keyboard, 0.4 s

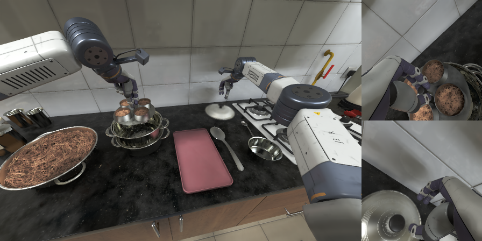R 273 330 708, 0 100 -1, -14 1 99, 48, tips 15 16 124, 24 78 126, 6 79 125, -10 41 66, -21 39 59. L -181 221 404, 0 100 0, 4 0 -100, 6, tips 15 -35 125, 24 -55 125, 6 -58 126, -10 -43 56, -22 -42 50. Base. Head -10 37. Camera 1299, 0 60 80, 100 0 0

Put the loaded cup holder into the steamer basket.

R> a10 f26 s20 L> f44 s2 x6
